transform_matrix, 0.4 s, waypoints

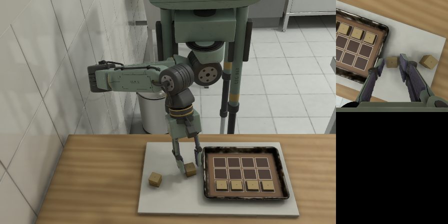R 620 -54 57, 35 12 -93, 33 -94 0, 39. Camera 1178 -46 772, -73 -7 -68, -5 100 -6
matrix: 0.876 0.330 0.351 0.620 0.306 -0.944 0.124 -0.054 0.373 -0.001 -0.928 0.057; gripper: 0.039

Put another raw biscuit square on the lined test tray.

matrix: 0.876 0.329 0.353 0.620 0.305 -0.944 0.124 -0.054 0.374 -0.001 -0.928 0.056; gripper: 0.026
